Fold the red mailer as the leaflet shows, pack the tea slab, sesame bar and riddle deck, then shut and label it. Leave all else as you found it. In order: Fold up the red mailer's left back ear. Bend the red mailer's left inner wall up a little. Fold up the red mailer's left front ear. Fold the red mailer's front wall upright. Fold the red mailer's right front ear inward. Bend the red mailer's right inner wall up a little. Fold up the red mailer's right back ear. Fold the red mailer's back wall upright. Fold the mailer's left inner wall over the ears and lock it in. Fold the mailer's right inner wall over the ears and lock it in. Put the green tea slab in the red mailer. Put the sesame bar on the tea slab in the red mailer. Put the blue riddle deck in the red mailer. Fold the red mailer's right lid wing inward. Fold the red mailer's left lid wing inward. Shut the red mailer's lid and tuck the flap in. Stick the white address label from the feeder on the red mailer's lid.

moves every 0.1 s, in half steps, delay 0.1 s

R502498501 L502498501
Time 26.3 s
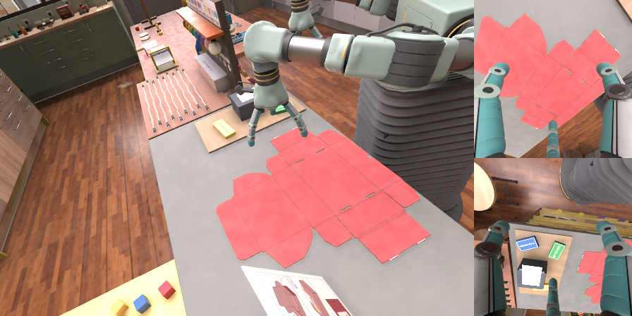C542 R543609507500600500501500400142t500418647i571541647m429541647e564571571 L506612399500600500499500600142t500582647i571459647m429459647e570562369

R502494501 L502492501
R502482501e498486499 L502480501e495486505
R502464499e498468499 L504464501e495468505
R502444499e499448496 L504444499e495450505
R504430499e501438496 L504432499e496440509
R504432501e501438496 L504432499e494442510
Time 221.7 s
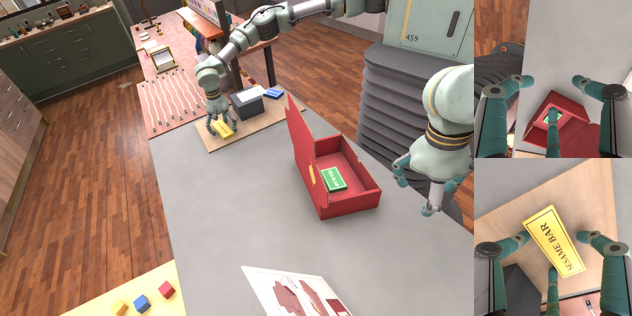C542 R454654470500600500415500552084t500450647i544525646m457525647e513575505 L576622337504600501463502407069t500543646i537478646m463478646e639551311

Rt500503500i497498500m502499500
Rt500504499i495497499m506497499
Rt500506498i490494498m509495498
Rt500509498i488493497m512493497
Ri488493497m510496498
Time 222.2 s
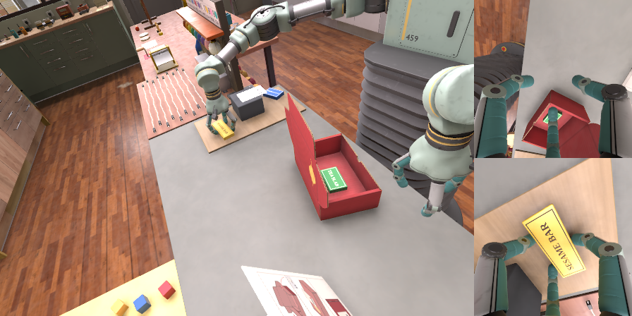C542 R454654470500600500415500552062t500462646i535520646m466519646e513575505 L576622337504600501463502407069t500543646i537478646m463478646e639551311

Rt500508498i486491496m510498498
Ri486491497m508500499
Ri487491497m508501499
Rt500506499
Rm509502499
R504482501
R504456501
R512418497
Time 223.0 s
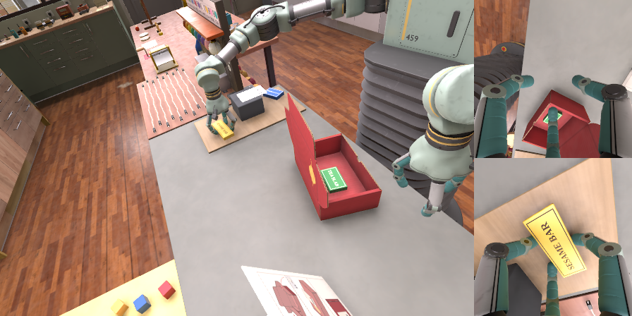C542 R454654470500600500415500552057t500466646i536520647m470516646e513575505 L576622337504600501463502407069t500543646i537478646m463478646e639551311

R523382494
R550366484500504500500
R581372478502508499500m508502498
R614400469502512499500
R639436464502514499500i486492497m508496498
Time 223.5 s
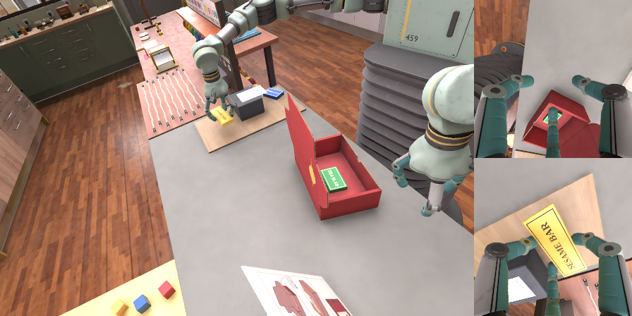C542 R460634468500600500415500553057t500466646i536520647m471516646e514562512 L576622337504600501463502407069t500543646i537478646m463478646e639551311

R653464461499518498500
R659482459499520498500
R660488457499520498500m507499498
R662494456500520500500m507501499
R662496454500520500500i487492497m506502499
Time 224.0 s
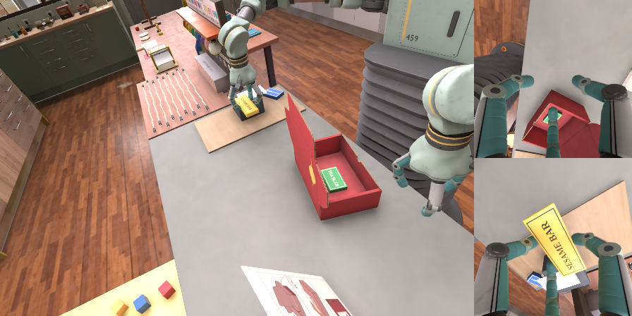C542 R489625460500600500422500563055t500466646i536521647m471513646e518556524 L576622337504600501463502407069t500543646i537478646m463478646e639551311

R663498452499520498500t500504499i488492497m506503499
R660500446499522498500
R655502439499522498500t500503499i489492497m505503499
R644504426500520500500
R630506405499516498500
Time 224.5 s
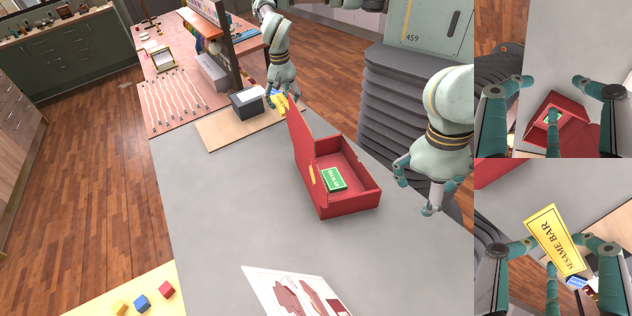C542 R520626450499600500432499573056t500466646i536520647m471514646e517557520 L576622337504600501463502407069t500543646i537478646m463478646e639551311

R607506384499512498500t500505499i487491497m507502498
R586506365i486491497m508501498
R565506352
R551508345498502501500m507502499
R538510343
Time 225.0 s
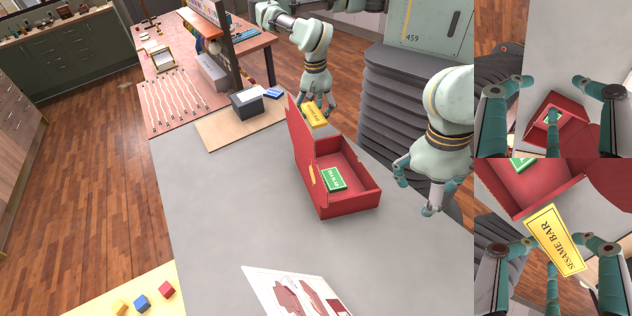C542 R542627427500600501438499578055t500466646i537520647m472514645e512560490 L576622337504600501463502407069t500543646i537478646m463478646e638551311

R523514340
R508516340t500504499i486493497m504499499
R496520339t500503499i487493497
R491518368i487494497
R492512417i489493497m504501499
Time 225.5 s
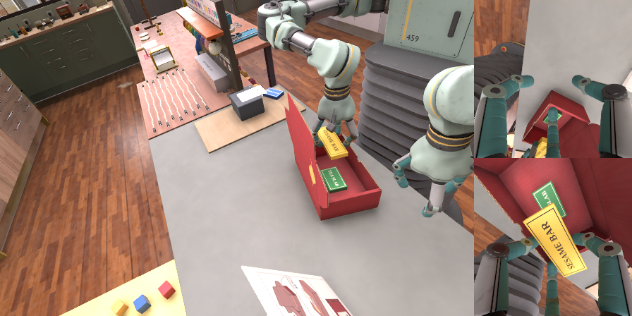C542 R546631395500600501438500579055t500467646i536521647m471514645e519562458 L576622337504600501463502407069t500543646i537478646m463478646e639551311

Rm505501499
Rt500504499i488492497m506501498
Rm507501498
R499496504t500505499i487491497
R501500502m508501499
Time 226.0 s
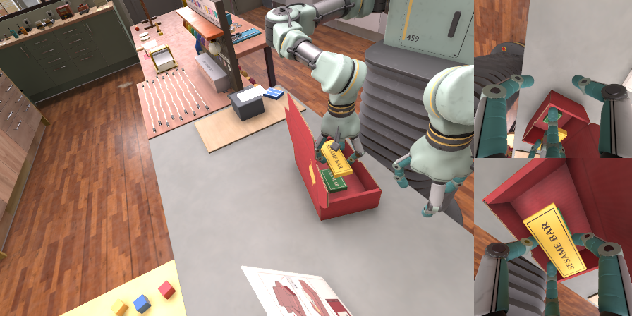C542 R545633384500600500438500579055t500466646i536521647m471514645e523564450 L576622337504600501463502407069t500543646i537478646m463478646e638551311

R498522501
R499546502
R497566505
R497572505t500504499i488492497m505502499
R497566503t500503499i489493497 L501496504
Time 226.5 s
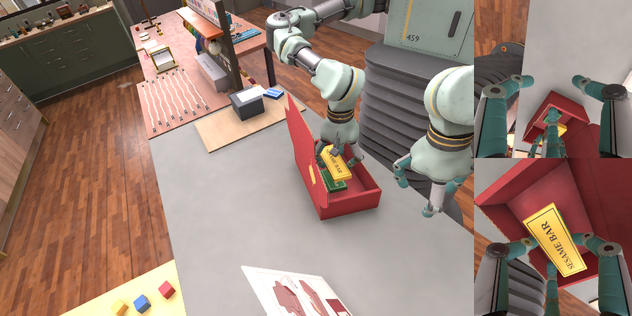C542 R545638384500600500438500579055t500466646i537520647m472514645e523567450 L576622337504600501463502407069t500543646i537478646m463478646e639551311

R497556503m504503499
R499544502t500502499i490493498
R501534504i492494498m503501499
R501520504t500501500i497498500m501500500
R501510504t500499500i500501500m499500500
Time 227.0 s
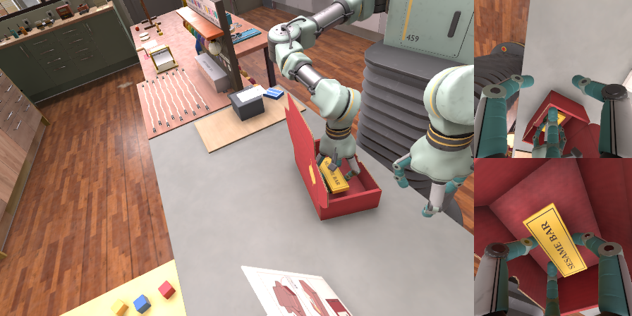C542 R544650384500600500438500579056t500466646i537520647m472514645e523575449 L576622337504600501463502407069t500543646i537478646m463478646e639551311

Rt500498500i502501500m498501500
Rt500496500i503501500m497502500
Rt500496500i503502500m496503500
Rt500491501i506504500m491507501
Rt500492501i503502500m492507501
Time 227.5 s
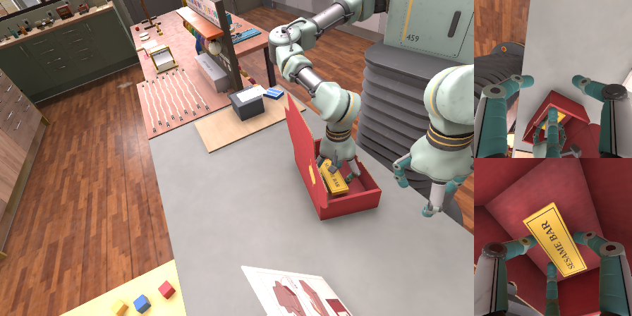C542 R544652384500600500438500579063t500462646i540522647m468516645e523576449 L576622337504600501463502407069t500543646i537478646m463478646e639551311

Ri499500500
Rt500497500m497503500
hold
Rm499501500
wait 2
Ri499500499
hold
R499498504
hold
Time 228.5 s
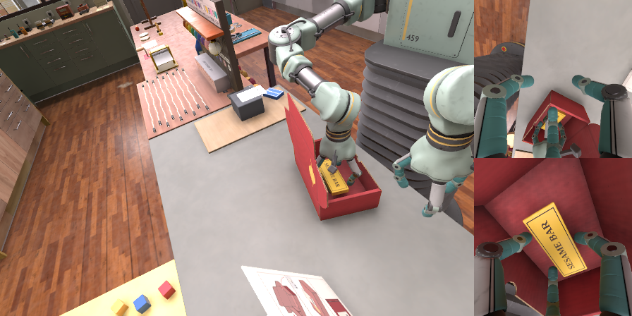C542 R544652384500600500438500579076t500454647i540523646m460523646e523576449 L576622337504600501463502407069t500543646i537478646m463478646e639551311

hold
hold
hold
R507446504
R513398509
R516368535
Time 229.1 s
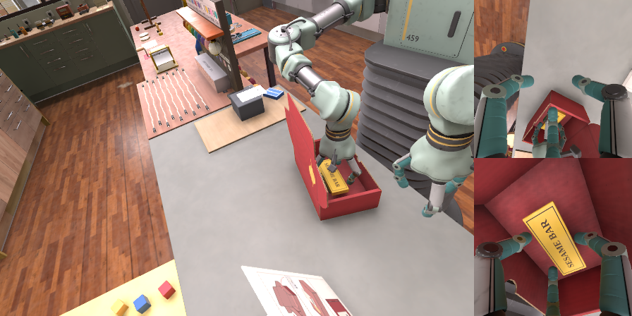C542 R544649384500600500438500579076t500454647i540523646m460523646e523576449 L576622337504600501463502407069t500543646i537478646m463478646e639551311

R517380572
R514412612
R509440641i501500500m499501500
R499462658e463482630
R490474662
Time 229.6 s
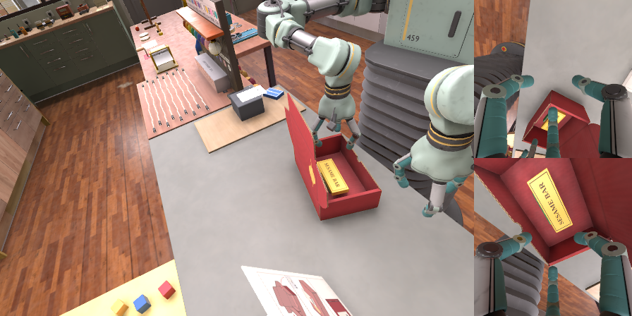C542 R547629401500600499438500579077t500454647i540523646m460523646e518561462 L576622337504600501463502407069t500543646i537478646m463478646e639551311

R473482661
R460488658
R451494656
R444496654502504499500
R440496653502510499500
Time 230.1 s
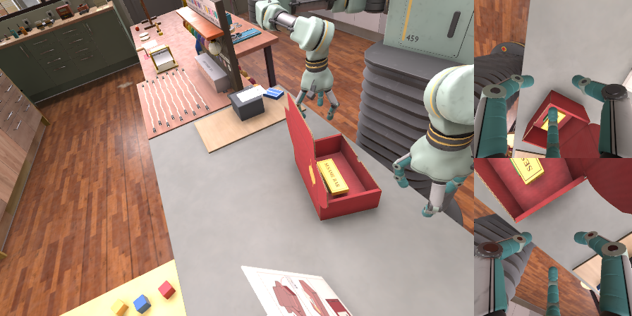C542 R540626433500600499438500579077t500454647i540523646m459524646e513559494 L576622337504600501463502407069t500543646i537478646m463478646e639551311

R438496652502520499500
R438494652502530499500
R438494652502540499500t500499500i501501500
R441492651500548500500
R446492653500554500500
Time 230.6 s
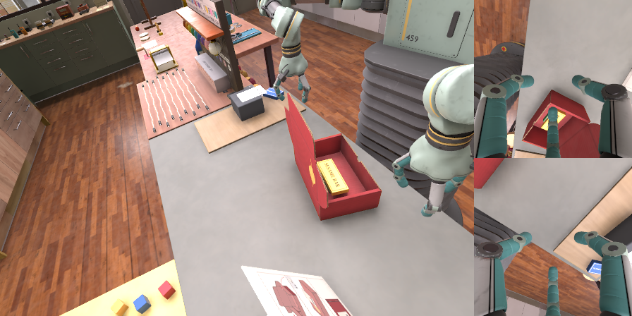C542 R527626463500600500453500588078t500453647i541523646m459524646e520559530 L576622337504600501463502407069t500543646i537478646m463478646e639551311

R455494655501556502500
R460498658502558501500
R462504657502558501500
R457508655502558499500
R450516652502556499500
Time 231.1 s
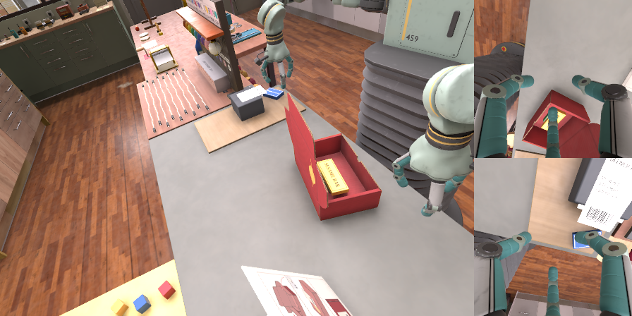C542 R517626494500600499490501600078t500453647i541524646m459524646e540565558 L576622337504600501463502407069t500543646i537478646m463478646e639551311

R448526643502554499500
R455560616502544499500
R468588581501530502500
R485580545501516502500
R495548520
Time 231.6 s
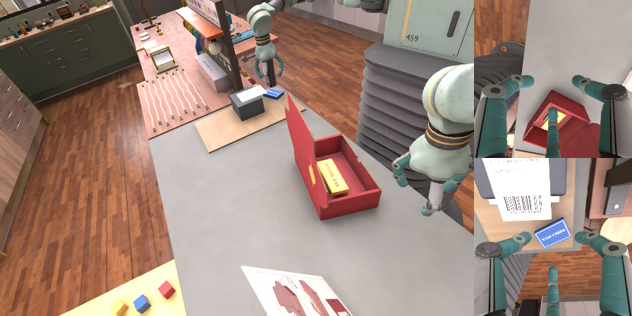C542 R507636518501600500522500598078t500453647i541524646m459524646e554571570 L576622338504600501463502407069t500543646i537478646m463478646e638551311

hold
hold
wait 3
R503496497
R503496495
hold
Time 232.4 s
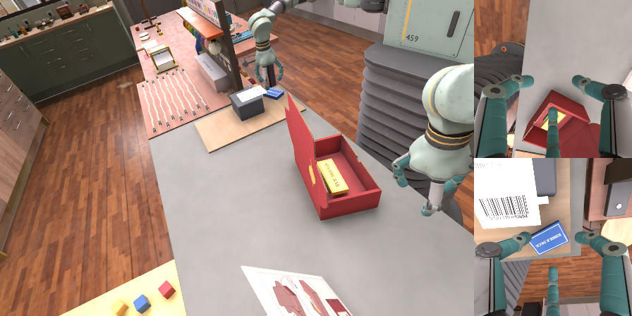C542 R507641520500600500524500597078t500453647i541524646m459524646e555572570 L576622338504600501463502407069t500543646i537478646m463478646e638551311

hold
hold
hold
R504518501t500503500i497498500m503498500
R506538500500502500500t500506499i492496499m508495499
R506554500t500502500i498499500m502499500
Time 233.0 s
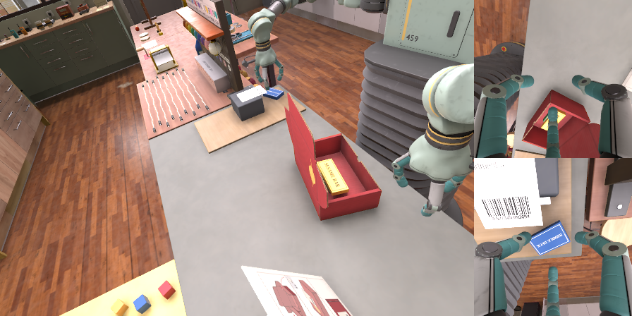C542 R507641520500600500523500597078t500453647i541524646m460523646e555571570 L576622337504600501463502407069t500543646i537478646m463478646e638551311

R506556498m499501500
R504552499m497502501
R502546499
R502530501
hold
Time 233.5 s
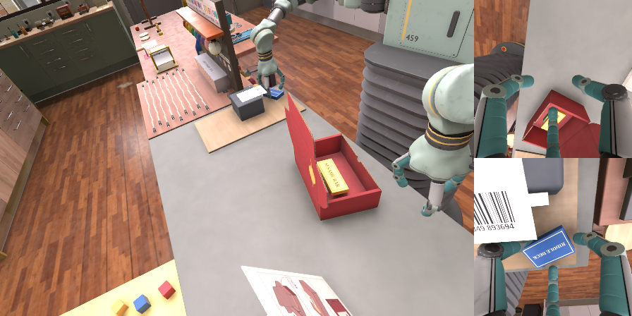C542 R507652519500600500524500597073t500456647i538522646m461523647e553572569 L576622337504600501463502407069t500543646i537478646m463478646e638551311

hold
Rt500504500i497498500m504498500
Rt500511500i490494500m510494500
Rt500504500i496497500m505497499
Rt500507499i491495499m509494498
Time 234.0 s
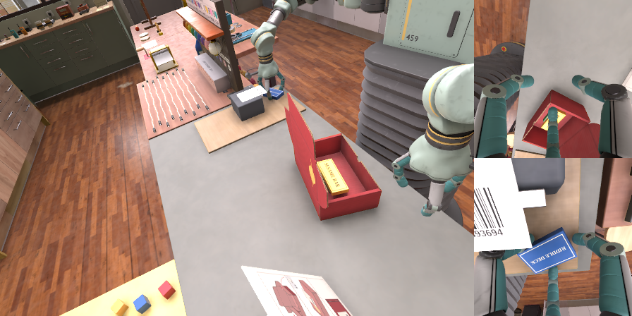C542 R507654520500600500524500597066t500460647i536521646m464521647e553572569 L576622337504600501463502407069t500543646i537478646m463478646e638551311

Rt500509498i489493497m512493497
Ri489494497
Rt500510497i490494497m511493497
hold
Rm510492497
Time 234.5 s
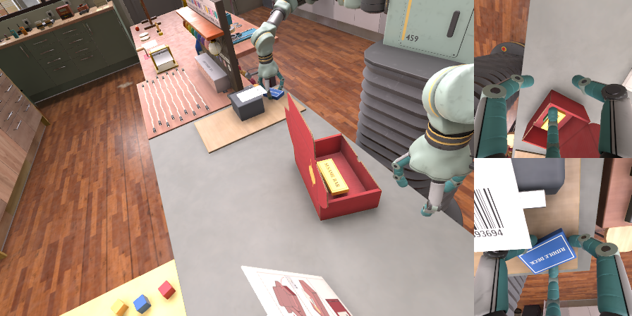C542 R507654520500600500524500597057t500463646i531518646m469519646e553572569 L576622337504600501463502407069t500543646i537478646m463478646e638551311

Rt500509498
hold
hold
R504468499
R507434496
R518388491500498500500
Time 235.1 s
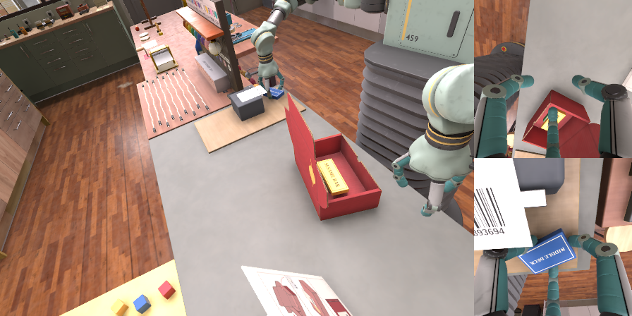C542 R507652520500600500524500597057t500463646i531517646m468519646e553572569 L576622337504600501463502407069t500543646i537478646m463478646e638551311

R532362481502490499500i491495498m509491497
R542366456500466500500
R547392429500438500500
R541430408500416500500
R537460399502404499500
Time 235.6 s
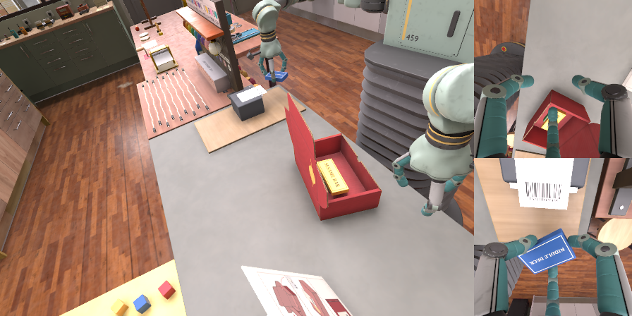C542 R513631514500600499510501599057t500463646i530517646m468518646e556570571 L576622338504600501463502407069t500543646i537478646m463478646e638551311

R530480397502400499500e425474446 Le496502501
R528488397501400498500e424468440
R526490396499400498500
R524492396499400498500
R523494392498400501500
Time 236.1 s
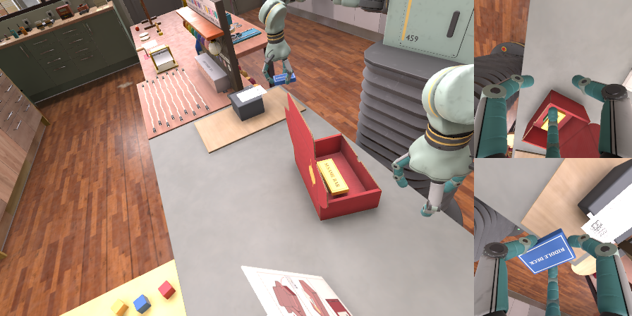C542 R519625492500600501440500580057t500463646i530517646m468518646e542566560 L576622337504600501463502407069t500543646i537478646m463478646e638551311

R523496392498400501500
R525498392498400501500
R529498393499398498500
R536500395499398498500
R542500393499400498500i492495498m509491497
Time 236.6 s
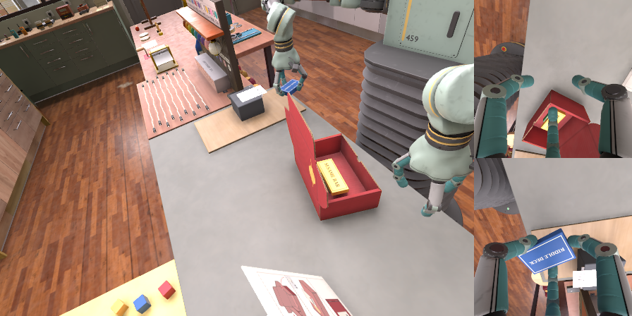C542 R524625470500600500402500522057t500463646i530517646m468518646e527560542 L576622337504600501463502407069t500543646i537478646m463478646e639551311

R549502391498400501500e448472375
R555502388498402501500e453474364
R559504372498408501500
R557504358500422500500
R553504343500444500500
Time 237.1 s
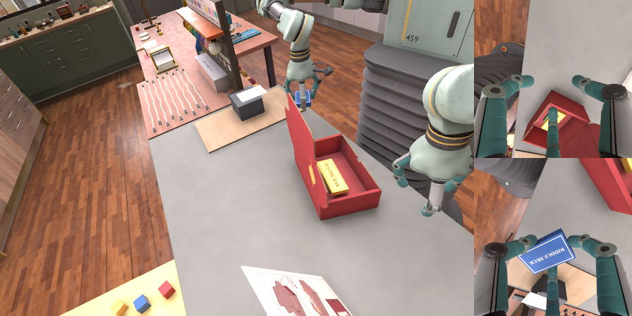C542 R534626447500600500411500455057t500463646i530517646m467518646e516555517 L576622337504600501463502407069t500543646i537478646m463478646e639551311

R548506334500466500500
R541506329
R534508329
R522512330i493495498
R510516330
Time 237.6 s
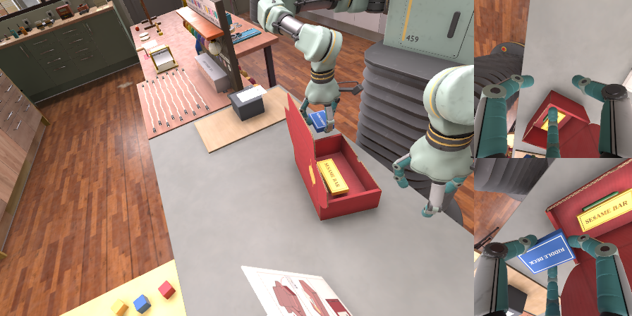C542 R542628413500600501422500438057t500463646i530517646m467518646e514554479 L576622337504600501463502407069t500543646i537478646m463478646e639551311

R498520331
R490522339
R489516385
R493508438
hold
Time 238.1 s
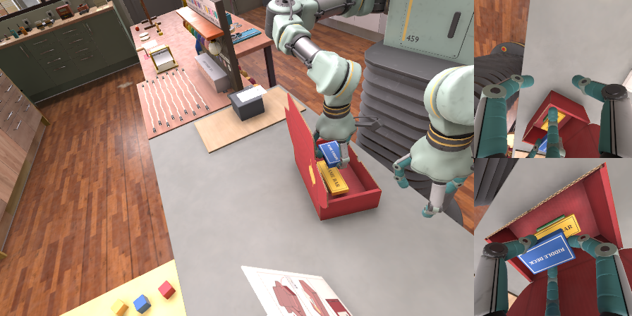C542 R542632382500600501422501438057t500463646i530517646m468518646e524558449 L576622337504600501463502407069t500543646i537478646m463478646e639551311

Ri494495498
hold
hold
hold
hold
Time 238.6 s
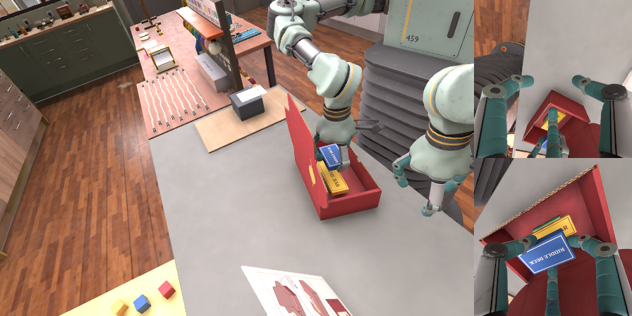C542 R542632381500600500421500438057t500463646i530517646m468518646e525559447 L576622337504600501463502407069t500543646i537478646m463478646e639551311

R500498506
hold
hold
hold
hold
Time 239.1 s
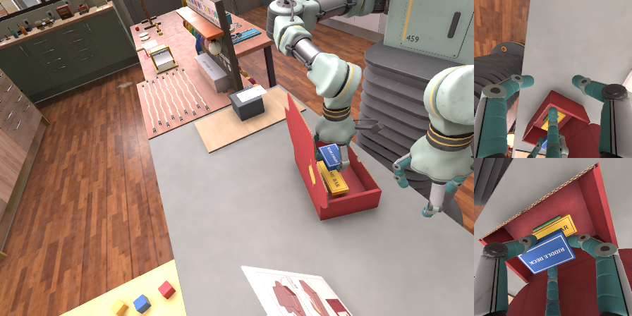C542 R542632381500600500421500438057t500463646i530517646m468518646e524559448 L576622337504600501463502407069t500543646i537478646m463478646e639551311

hold
R502526501
R502552501i495495498m510491497
R502572501
R501572504500502500500
R501558504
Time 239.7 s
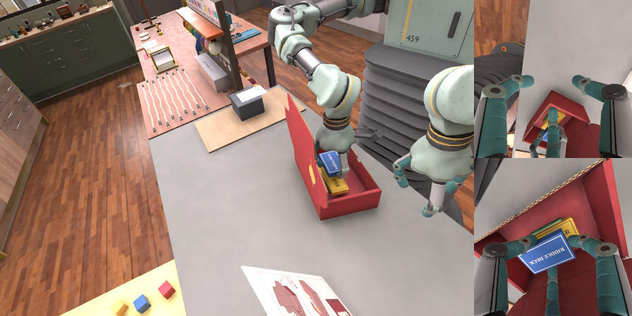C542 R542640381500600500421500438057t500463646i531517646m468518646e524563447 L576622337504600501463502407069t500543646i537478646m463478646e639551311

R501544504t500507498i496496499m507493498
Rt500503500i499499500m502498500
R501510502t500499500i501500500m499500500
Rt500498500i502501500m498501500
Rt500497500i503502500m497501500
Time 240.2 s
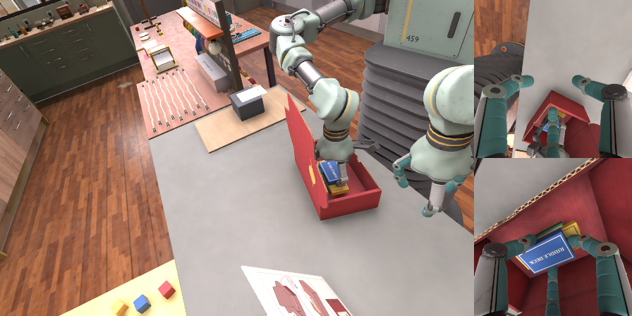C542 R542648381500600500421500439060t500461647i532517646m466519647e525569446 L576622337504600501463502407069t500543646i537478646m463478646e639551311

R501498504t500496500i504502500m497502500
Rt500496500i505504500m496503500
hold
hold
Ri502502501
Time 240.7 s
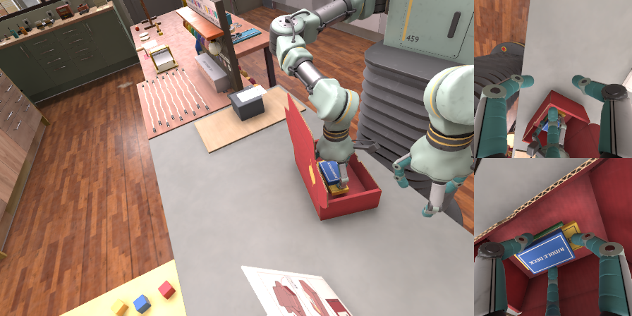C542 R542648381500600500421500439071t500456647i537521646m462522647e525569446 L576622337504600501463502407069t500543646i537478646m463478646e639551311

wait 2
R510450506e498478507
R516408514
R521386546
R523402585
R521432623
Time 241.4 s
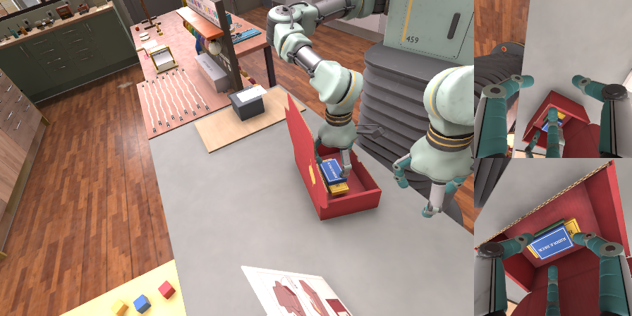C542 R544636384500600500421500439072t500456647i538522647m462522647e524563448 L576622337504600501463502407069t500543646i537478646m463478646e639551311

R518454644
R510466653
R501472655
R486476653
R471478651 L498498509
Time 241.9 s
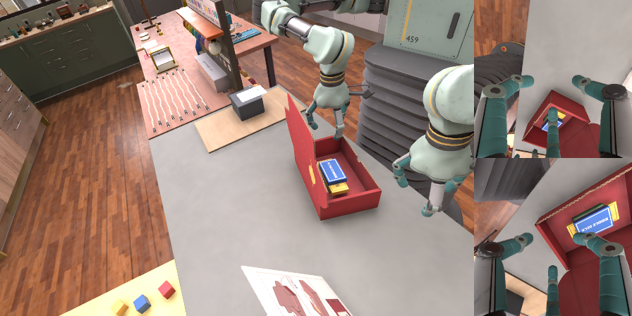C542 R546627412499600500421499439072t500456647i538522647m462522647e516554471 L576622337504600501463502407069t500543646i537478646m463478646e639551311

R457480648 L483502546
R450482644499504498500 L463506593
R446484631489524497500 L448512628
R445488610479548493500 L442514644498502501500
R449490578468570490500 L445520648
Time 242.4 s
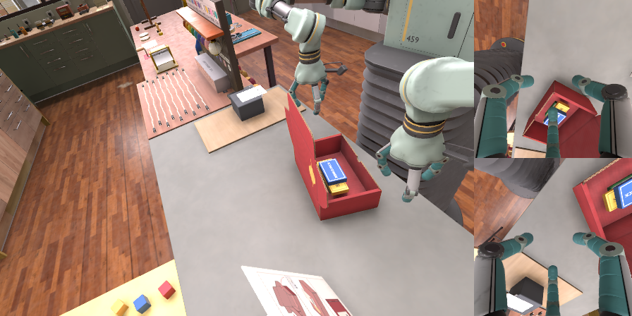C542 R538624438500600498419499441072t500456647i538522647m462522647e515551504 L571623347504600501463502407069t500543646i537478646m463478646e630552314

R457492549465582485500 L451526648
R466494526463586479500 L462540643e381528565
R470496512462588473500 L474550633
R472496503463588469500 L488542594
R471498500463586464500 L496526553
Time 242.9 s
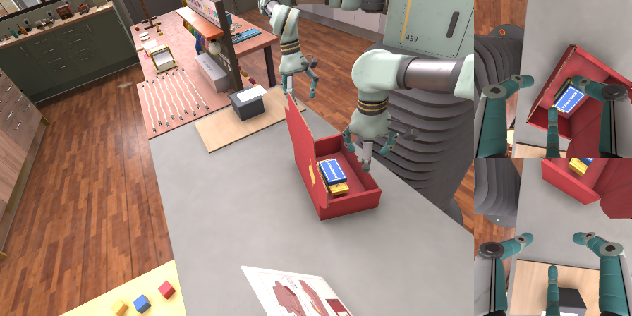C542 R528622448505596471400504497072t500456647i538522647m462522647e522561533 L561631379504600500462501407069t500543646i537478646m463478646e605555325

R470498498464582460500
R470498496465580456500
R467498494464578450500
R465498493464576445500t500501500i498499500m501499500 L504496499
R461498494465572441500i499499500m501500500
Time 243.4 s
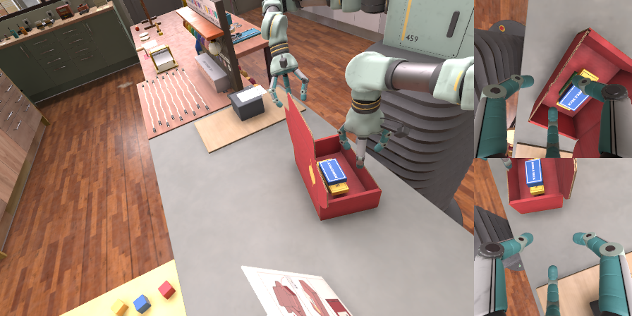C542 R522622447508583445419538545072t500456647i538522647m462522647e530570547 L560633383503600500462501407069t500543646i537478646m463478646e600558329

R459498493466568437500
R456498489467564432500
R455500487467562430500
R452498484467558426500
R452500484469554423500
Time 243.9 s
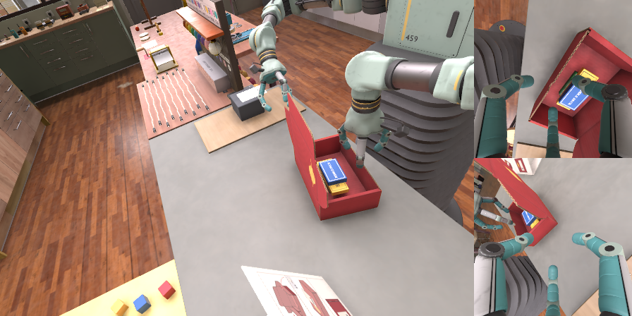C542 R513622444511563423472576559071t500457647i538522647m462522647e535575553 L560633383503600500462501407069t500543646i537478646m463478646e600558329

R449500481468548420500
R449502472470544419500
R444508447472536429500
R443514426478526444500
R459514432486514464500
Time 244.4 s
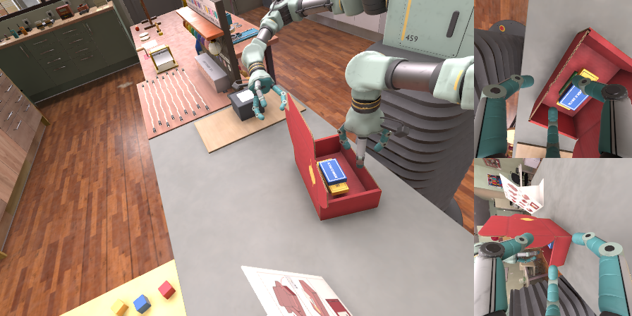C542 R501622438513539409534585541071t500457647i538522647m462522647e533582550 L560633383503600500462501407069t500543646i537478646m463478646e600558329

Re474520457
R496500485
R503496497
hold
hold
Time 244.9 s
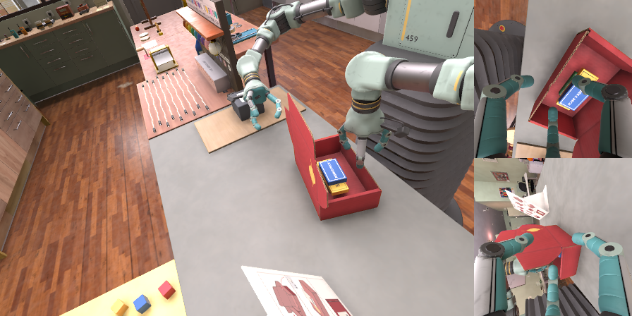C542 R497624431513534407545582536071t500457647i538522647m462522647e529587542 L560633383503600500462501407069t500543646i537478646m463478646e600558329

L504536499
L506574498
L508608498
L508612498
L508594500
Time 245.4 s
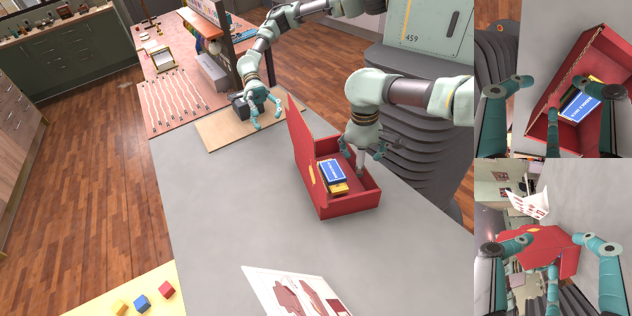C542 R497624431513534407545582536071t500457647i538522647m462522647e529587542 L561644383504600500462502407069t500543646i537478646m463478646e599564329

L506572500
L504554501
L504542499
L502528499
hold
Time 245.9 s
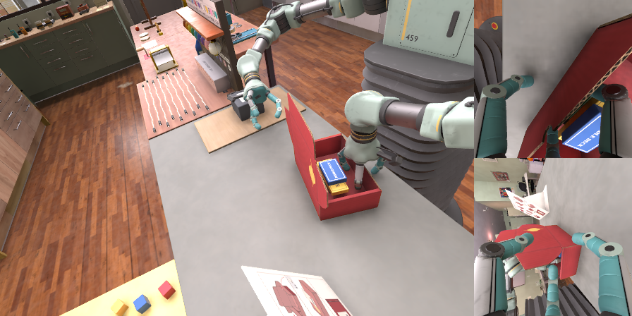C542 R497624431513534407545582536071t500457647i538522647m462522647e529587542 L561656383502600500462501407069t500543646i537478646m464478645e599574329

Lm498500502
Lt500500501
Lm497500503
hold
R504498484 Lt500501502
R511498456 Lm495501504
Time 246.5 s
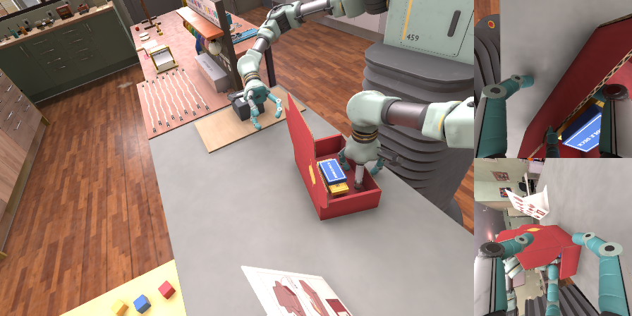C542 R497624431513534407545582536071t500457647i538522647m462522647e528587542 L561656383501600500463500407068t500542646i537478646m465478645e599575329

R521498434501500498500 Lm494501504
R531498425
R543496438501500504500 Lm493500503
R555492464498500515500 Lm492500503
R563492487496500524500 Lm491500503
